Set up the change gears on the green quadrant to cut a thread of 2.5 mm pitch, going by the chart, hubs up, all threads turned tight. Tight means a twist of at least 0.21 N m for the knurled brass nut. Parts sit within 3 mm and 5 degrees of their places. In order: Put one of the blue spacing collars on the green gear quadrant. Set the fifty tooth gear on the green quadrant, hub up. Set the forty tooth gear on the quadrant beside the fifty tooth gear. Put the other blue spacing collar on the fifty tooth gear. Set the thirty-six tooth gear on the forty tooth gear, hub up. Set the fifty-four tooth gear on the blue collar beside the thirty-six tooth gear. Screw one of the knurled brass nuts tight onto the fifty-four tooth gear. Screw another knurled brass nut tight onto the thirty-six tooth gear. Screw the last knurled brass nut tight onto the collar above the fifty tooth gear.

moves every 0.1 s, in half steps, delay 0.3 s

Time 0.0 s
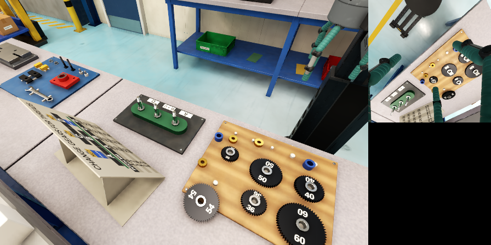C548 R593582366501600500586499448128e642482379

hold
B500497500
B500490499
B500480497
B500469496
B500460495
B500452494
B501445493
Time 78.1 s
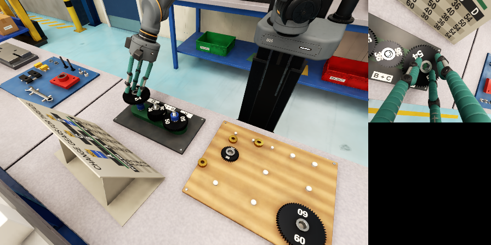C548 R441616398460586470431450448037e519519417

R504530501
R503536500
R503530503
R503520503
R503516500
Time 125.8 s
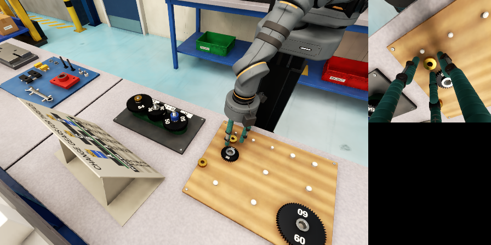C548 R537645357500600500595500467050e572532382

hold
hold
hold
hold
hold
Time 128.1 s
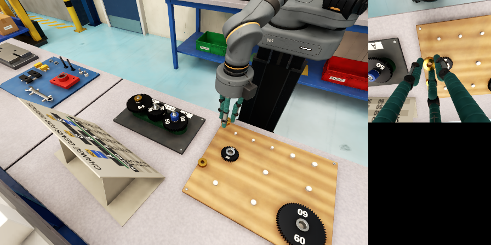C548 R526621361500600500599500511030e569518387

R401500542499460502500
R403500541499460502500e431524517
R403500541500460503500e426526516
R403502541500460503500e425524518
R400502541499460502500e421526522
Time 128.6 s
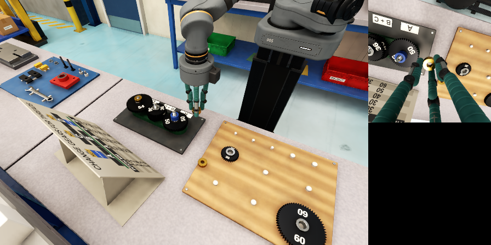C548 R500619372501600500588499547030e549521390

R401500540499460502500
R410502539499462502500
R430508530499466502500
R452512520499474502500
R477508509500486503500
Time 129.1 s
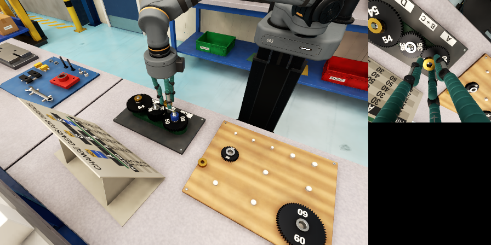C548 R471619384501600500562499579030e523529396

hold
hold
hold
hold
R500506500
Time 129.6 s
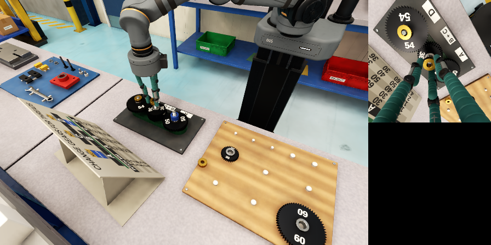C548 R462621387500600500549500587030e517532398

R502512501
R500514500
R501514498
R500514500
R501514498
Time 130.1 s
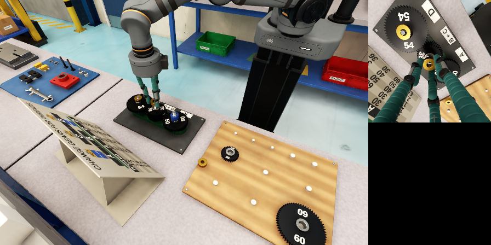C548 R462622387500600500549500587030e518532398

R501510498
R501506498
R501506498
hold
hold
